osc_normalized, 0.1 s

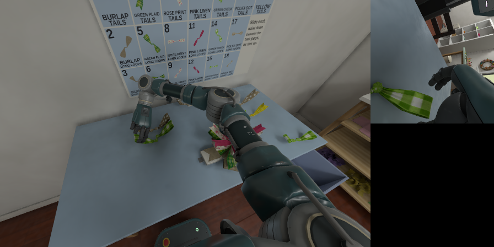R 522 69 938, -3 50 -86, -100 4 6, 66, tips 15 6 125, 24 87 125, 6 87 125, -10 40 66, -21 39 59. Base. Head -17 49. Camera 129 -25 1408, 63 -19 -75, -30 -96 0

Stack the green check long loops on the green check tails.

[-0.001, 0.000, -0.056, 0.003, 0.001, 0.013, -0.20, 0.000, 0.000, 0.000, 0.000, 0.000, 0.000, 0.000, 0.000, 0.000, 0.000, 0.000, 0.000, 0.000, 0.000, 0.000, 0.000, 0.000, 0.000, 0.000, 0.000]
